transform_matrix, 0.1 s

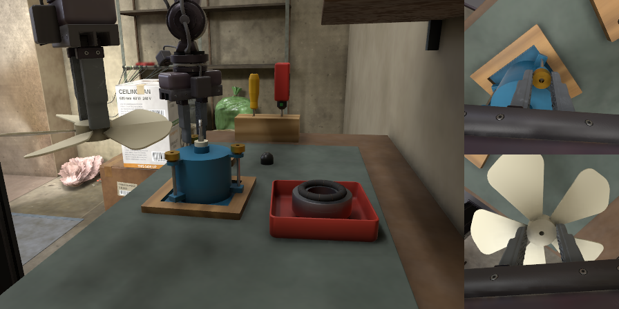R 411 -236 1060, 0 0 -100, 71 -70 0, 38. L 427 61 964, 0 0 -100, 65 76 0, 22. Base. Camera 656 -604 1131, -22 93 -29, 98 22 -3
right matrix: 0.702 0.712 0.004 0.411 0.712 -0.702 0.002 -0.236 0.004 0.002 -1.000 1.060; gripper: 0.038
left matrix: -0.762 0.647 -0.001 0.427 0.647 0.762 0.004 0.061 0.004 0.002 -1.000 0.964; gripper: 0.022
base: 0.000 0.000 0.000

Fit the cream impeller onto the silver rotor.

right matrix: 0.702 0.712 0.004 0.410 0.712 -0.702 0.001 -0.236 0.004 0.002 -1.000 1.060; gripper: 0.029
left matrix: -0.393 0.919 0.000 0.426 0.919 0.393 0.005 0.062 0.005 0.002 -1.000 0.965; gripper: 0.000
